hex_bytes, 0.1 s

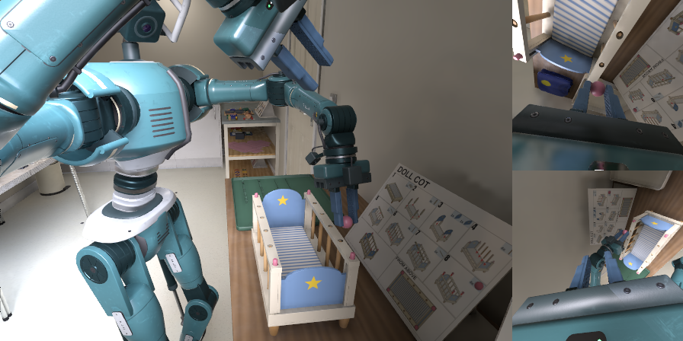R 73 10 383, 66 61 44, -53 79 -31, 26. L 190 315 543, 10 95 -29, 94 0 35, 26. Base. Camera 1352, 0 35 94, 100 0 0

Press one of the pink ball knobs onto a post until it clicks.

800800800800800800C267517CC8757F87F57DEFFF800800800
